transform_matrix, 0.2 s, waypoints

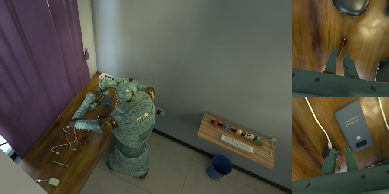R 492 -31 335, -2 8 -100, -97 -24 0, 22. L 492 123 285, 6 1 -100, -98 -21 -6, 16. Base. Camera -570 743 2120, 35 -50 -80, -71 -69 12
right matrix: 0.236 -0.972 -0.016 0.492 -0.968 -0.237 0.084 -0.031 -0.086 -0.005 -0.996 0.335; gripper: 0.022
left matrix: 0.211 -0.975 0.063 0.492 -0.978 -0.211 0.011 0.123 0.003 -0.064 -0.998 0.285; gripper: 0.016
base: 0.000 0.000 0.000

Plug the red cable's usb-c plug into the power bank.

left matrix: 0.191 -0.975 0.112 0.490 -0.982 -0.190 0.020 0.120 0.002 -0.114 -0.993 0.277
